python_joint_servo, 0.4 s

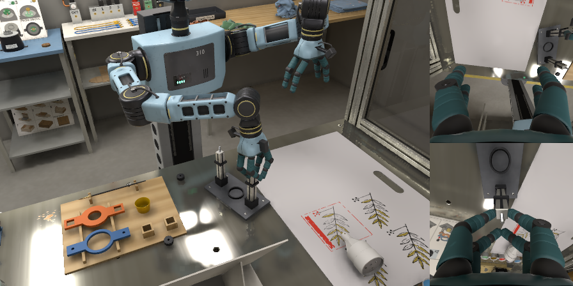R joints 88 13 -82 67 -99 88 131, 584 -31 151, 15 6 -99, -20 98 3, 15, tips 19 -15 131, 19 17 131, -19 6 128, -19 -6 128. L joints 110 42 -79 86 -76 115 -42, 481 216 337, 0 0 -100, 0 -100 0, 112, tips 19 66 131, 19 -66 131, -19 -66 131, -19 66 131. Torso joints 652. Base. Camera 1202 -488 794, -73 38 -57, 49 87 -4
right.servo_j([1.544, 0.228, -1.427, 1.162, -1.735, 1.542, 2.291])
right.gripper.move(0.015)
right.move_thumb(0.019, -0.015, 0.131)
right.move_index(0.019, 0.017, 0.131)
right.move_middle(-0.019, 0.006, 0.128)
right.move_ring(-0.019, -0.006, 0.128)
left.servo_j([1.926, 0.736, -1.379, 1.495, -1.319, 2.011, -0.730])
left.gripper.move(0.112)
left.move_thumb(0.019, 0.066, 0.131)
left.move_index(0.019, -0.066, 0.131)
left.move_middle(-0.019, -0.066, 0.131)
left.move_ring(-0.019, 0.066, 0.131)
torso.move(0.652)
base.move(0.000, 0.000, 0.000)

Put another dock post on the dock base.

right.servo_j([1.543, 0.229, -1.428, 1.164, -1.736, 1.541, 2.292])
right.gripper.move(0.050)
right.move_thumb(0.019, -0.035, 0.131)
right.move_index(0.019, 0.036, 0.131)
right.move_middle(-0.019, 0.030, 0.131)
right.move_ring(-0.019, -0.030, 0.131)
